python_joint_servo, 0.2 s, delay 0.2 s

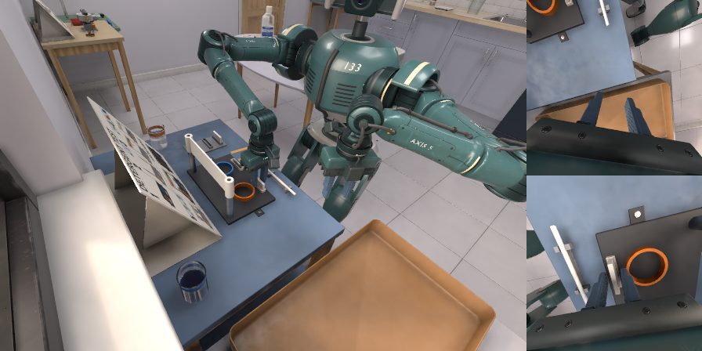R joints 99 12 -111 100 -84 70 0, 398 2 39, 0 0 -100, 100 -9 0, 24. L joints 89 62 -76 123 97 -101 117, 371 243 163, 0 0 -100, -82 57 -1, 40. Torso joints 382. Base. Camera 818 429 599, -53 -52 -67, -74 67 7
right.servo_j([1.733, 0.212, -1.944, 1.741, -1.459, 1.215, -0.003])
right.gripper.move(0.024)
left.servo_j([1.555, 1.078, -1.327, 2.144, 1.689, -1.763, 2.036])
left.gripper.move(0.040)
torso.move(0.382)
base.move(0.000, 0.000, 0.000)

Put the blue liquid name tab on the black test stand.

right.servo_j([1.794, 0.299, -1.913, 1.826, -1.421, 1.257, -0.016])
left.servo_j([1.556, 1.077, -1.327, 2.144, 1.689, -1.763, 2.037])
